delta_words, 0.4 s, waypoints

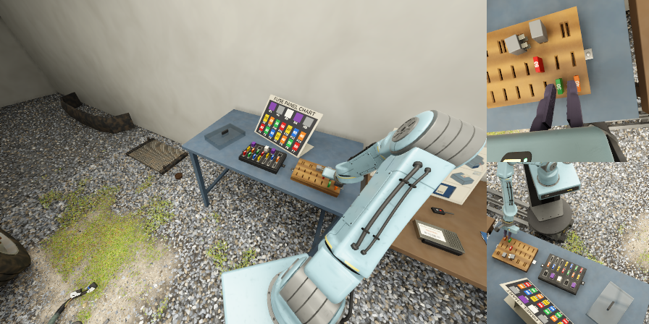R 468 619 532, 28 82 49, 86 0 -50, 19. Base. Head -11 43. Camera 713, 0 68 73, 100 0 0

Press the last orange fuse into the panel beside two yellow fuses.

R right 18 down 16 near 11 tipaway 0 B500500500 E501500
